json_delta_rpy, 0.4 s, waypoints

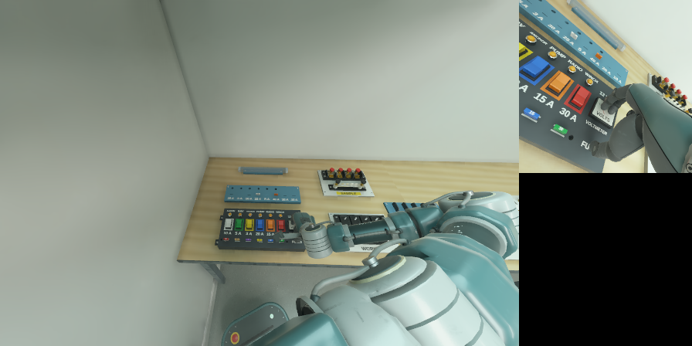R 318 -282 61, 2 -1 -100, 90 -43 2, 54, tips 15 12 125, 23 80 125, 6 81 125, -10 40 66, -21 39 59. Base. Camera 120 -36 732, 60 -27 -75, -41 -91 0

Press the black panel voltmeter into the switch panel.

{"arm": {"position": {"x": -2.0, "y": -0.1, "z": -17.9}, "rotation": {"roll": 0.4, "pitch": 0.7, "yaw": 0.0}, "grip": 0.58, "thumb": {"thumb_x": 0.1, "thumb_y": 0.1, "thumb_z": 0.0}, "index": {"index_x": 0.0, "index_y": 2.0, "index_z": 0.3}, "middle": {"middle_x": 0.2, "middle_y": 1.0, "middle_z": 0.8}, "ring": {"ring_x": 0.0, "ring_y": 0.2, "ring_z": -0.5}, "little": {"little_x": -0.4, "little_y": 0.1, "little_z": -0.3}}}
